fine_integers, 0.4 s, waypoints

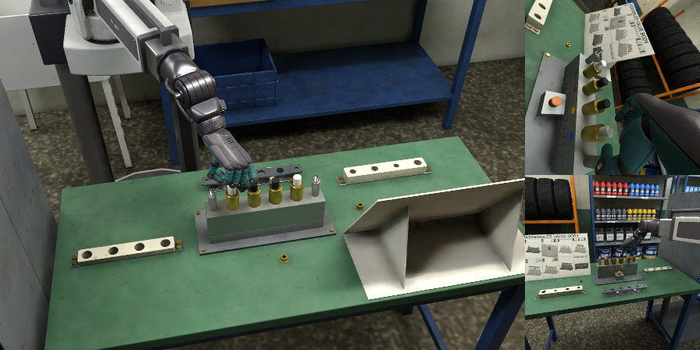R 645 233 159, 21 -23 -95, 68 73 -2, 22, tips 17 19 106, 16 77 105, 6 36 86, -9 31 76, -18 32 68. Base. Camera 1531 130 1014, -72 14 -68, 21 98 -1
64528,23313,15921,10409,26486,-2022,2241,1682,1915,10603,1649,7700,10544,626,3613,8612,-866,3119,7644,-1841,3179,6848,0,0,0

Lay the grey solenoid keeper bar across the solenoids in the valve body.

61645,26641,18312,12503,25550,-2317,2453,1639,1769,10648,1636,7861,10528,629,3616,8632,-860,3147,7738,-1835,3279,7044,-16,-26,-2
